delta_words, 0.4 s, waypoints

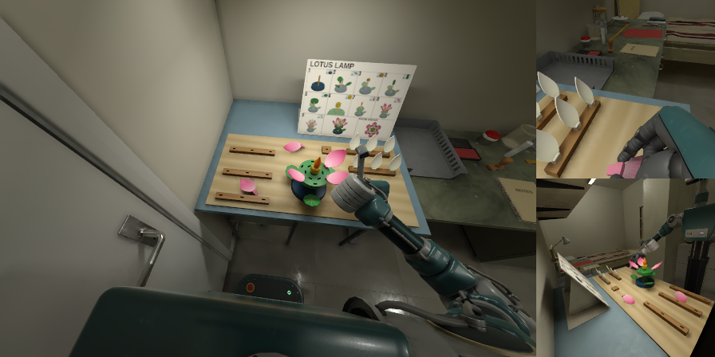R 317 516 301, 10 81 58, 99 -1 -16, 5, tips 15 32 124, 16 59 125, 7 45 64, -10 42 57, -21 41 52. Base. Head 7 58. Camera 618, 0 85 53, 100 0 0

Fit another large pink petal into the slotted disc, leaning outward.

R up 29 near 2 tipnear 3 ccw 1 tipleft 1 close 5t500507498i502493498m500500499r500500500l500500500 B500500500
